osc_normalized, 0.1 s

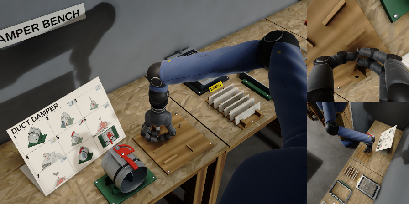R 728 -618 931, 0 0 -100, 84 54 0, 3, tips 0 -15 159, 15 13 161, -15 9 159. Base. Camera 135 191 2086, 44 -58 -68, -79 -61 0

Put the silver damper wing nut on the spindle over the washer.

[0.003, 0.045, 0.122, 0.000, 0.000, 0.000, 1.00, 0.000, 0.000, 0.000, 0.000, 0.000, 0.000, 0.000, 0.000, 0.000, 0.000, 0.000, 0.000]
